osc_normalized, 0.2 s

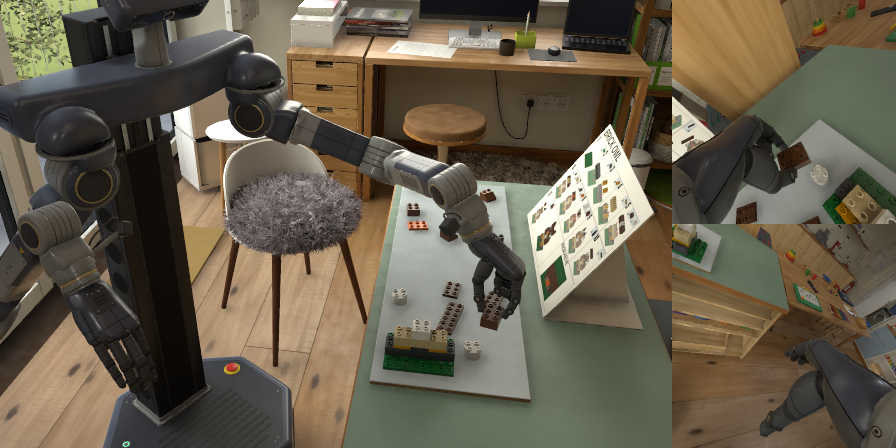R 334 -329 895, 0 0 -100, 100 1 0, 96, tips 15 -12 123, 21 106 124, 4 106 125, -13 107 122, -28 104 102. L 698 198 864, 5 -18 -98, -96 -27 0, 15, tips 15 -25 124, 16 -66 125, 6 -43 66, -10 -40 59, -21 -40 53. Base. Camera 1083 -692 1601, -56 65 -51, 76 65 0

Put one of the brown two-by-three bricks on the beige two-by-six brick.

[0.000, 0.000, 0.000, 0.000, 0.000, 0.000, -1.00, 0.000, 0.000, 0.000, 0.000, 0.000, 0.000, 0.000, 0.000, 0.000, 0.000, 0.000, 0.000, 0.000, 0.000, 0.000, -0.105, -0.103, 0.088, 0.006, -0.001, -0.369, 0.99, 0.000, 0.000, 0.000, 0.000, 0.000, 0.000, 0.000, 0.000, -0.006, 0.000, 0.000, 0.000, -0.002, -0.006, -0.008, 0.000, 0.000, 0.000]
